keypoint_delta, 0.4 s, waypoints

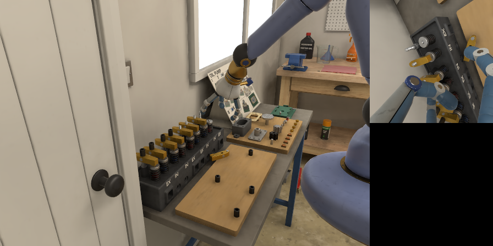R 112 376 993, -27 84 47, -6 47 -88, 89, tips 0 27 99, 57 32 147, -57 33 147. Base. Camera 594, -1 40 92, 100 3 0

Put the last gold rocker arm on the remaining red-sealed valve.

R524550452462440523498493551t500501503i500500500m500500500 B500500500
